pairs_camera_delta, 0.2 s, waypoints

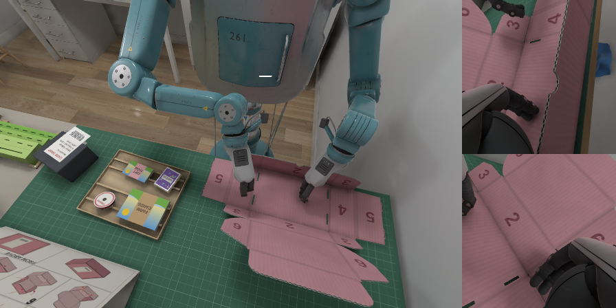R 40 78 610, 4 49 87, 15 86 -49, 31, tips 15 23 124, 21 69 126, 4 69 126. L 263 92 647, 30 47 83, 74 -67 12, 96, tips 16 7 123, 21 -106 124, 4 -106 125. Base. Camera 630, 1 -52 -86

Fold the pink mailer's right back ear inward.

R: position x=-43 y=+18 z=+2 rotation rx=+5.9 ry=+11.1 rz=+3.9 grip=-11 thumb thumb_x=+1 thumb_y=+10 thumb_z=-2 index index_x=+0 index_y=-7 index_z=-2 middle middle_x=+0 middle_y=-3 middle_z=-1 | L: position x=+1 y=+3 z=+13 rotation rx=+3.1 ry=+1.6 rz=-0.5 thumb thumb_x=-1 thumb_y=-1 thumb_z=+0 index index_x=+0 index_y=+0 index_z=+0 middle middle_x=+4 middle_y=-6 middle_z=+1 | base forward=+0 left=+0 turn_left=+0.0
